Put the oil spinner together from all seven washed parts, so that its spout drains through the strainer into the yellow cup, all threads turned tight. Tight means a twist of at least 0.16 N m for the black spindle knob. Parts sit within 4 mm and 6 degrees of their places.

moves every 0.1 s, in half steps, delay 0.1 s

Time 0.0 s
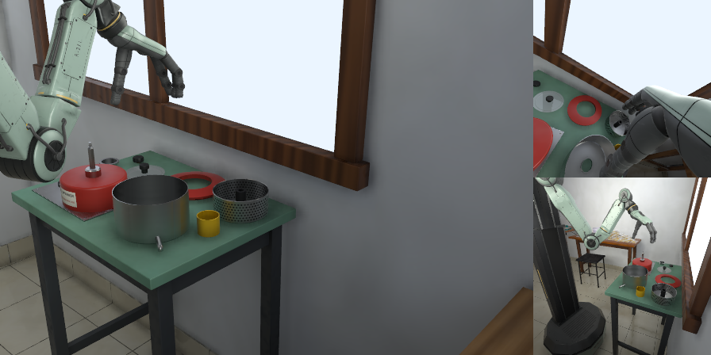C523 R434585575500600500580500560115t519487648i527625649m505626650r484626645e396594501

hold
B500500499
B500500495
B500500489
B500500483
B500500478
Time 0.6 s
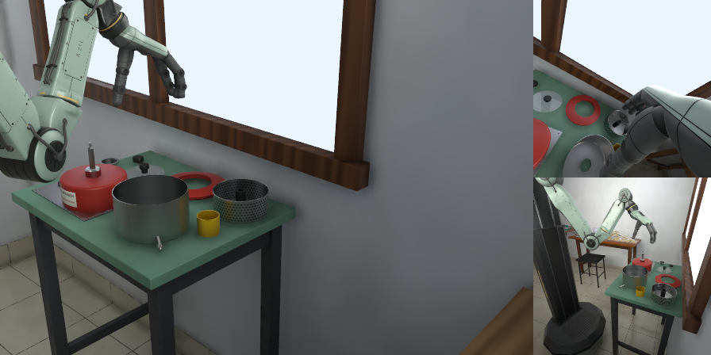C523 R436585574500600500581500558115t519487648i527625649m505626650r484626645e397594500

R502500499 B500500472
B500500467
R502500499 B500500463
B500500459
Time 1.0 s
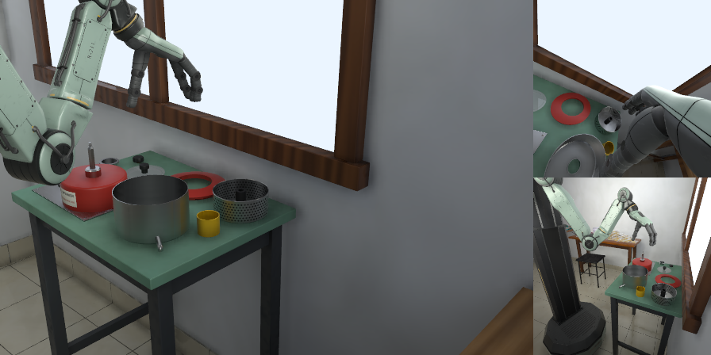C523 R447585568500600500586500552115t519487648i527625649m505626650r484626645e402594498

B500500455
B500500451
B500500447
B500500443
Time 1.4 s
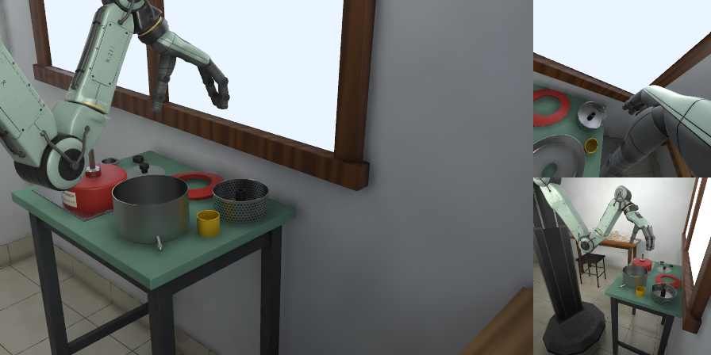C523 R463585556500600500592500540115t519487648i527625649m505626650r484626645e409594492

R501500499 B500500440
B500500438
B500500436
B500500433
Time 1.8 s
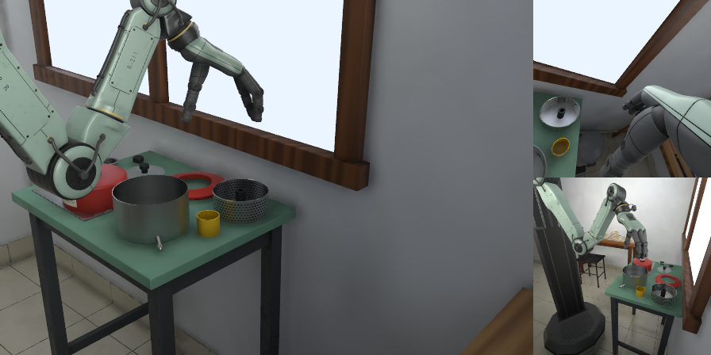C523 R480585539500600500597500525115t519487648i527625649m505626650r484626645e417594484

B500500432
B500500431
B500500431
B500500430
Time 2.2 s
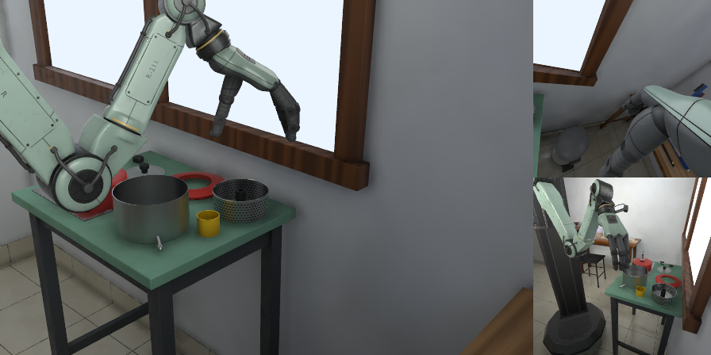C523 R499585510500600500600500502115t519487648i527625649m505626650r484626645e425594472

B500500431
B500500431
B500500432
B500500434
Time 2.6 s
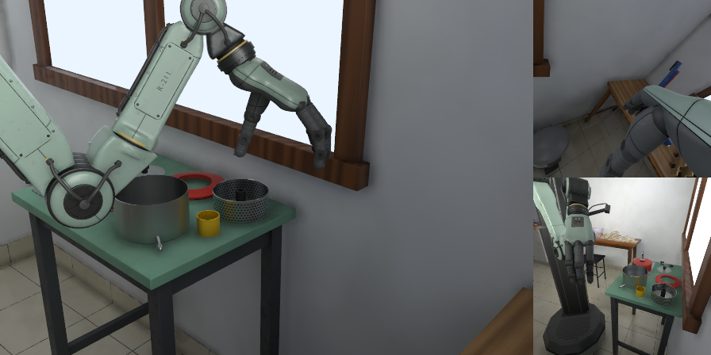C523 R510585480500600500598500480115t519487648i527625649m505626650r484626645e430594459

B500500436
B500500438
B500500441
B500500444
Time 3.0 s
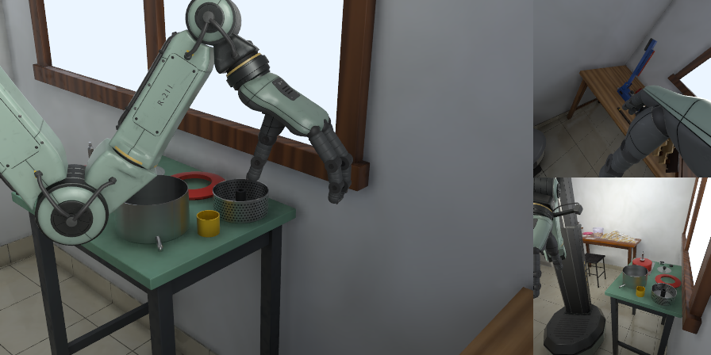C523 R515585451500600500592500461115t519487648i527625649m505626650r484626645e432594446

B500500447
B500500451
B500500455
B500500460
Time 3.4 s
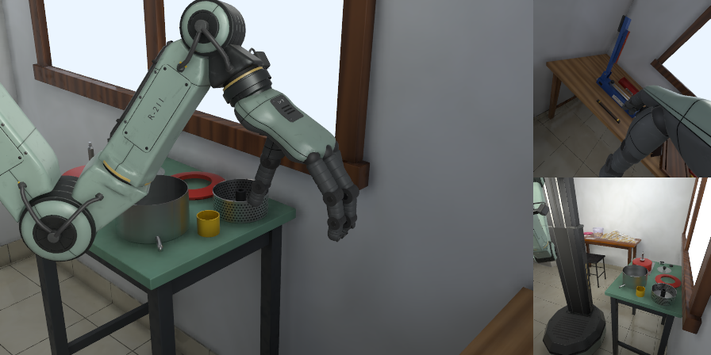C523 R514585427500600500585500447115t519487648i527625649m505626650r484626645e431594435

B500500464
R501498502 B500500469
B500500474
R501500502 B500500479
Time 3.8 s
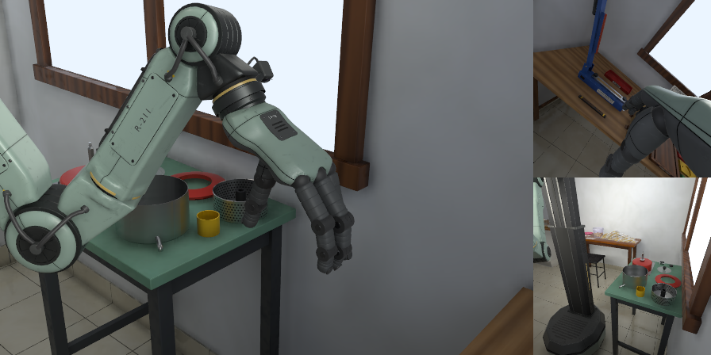C523 R512585410500600500578500438115t519487648i527625649m505626650r484626645e430594428

B500500484
R499500503 B500500490
B500500495
B497500499
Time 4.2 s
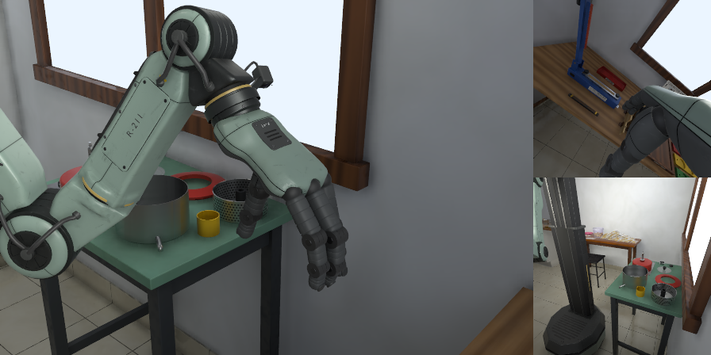C523 R510585403500600500575500434115t519487648i527625649m505626650r484626645e429594425

B489500500
B479500500
B469500500
R495496504 B461500500
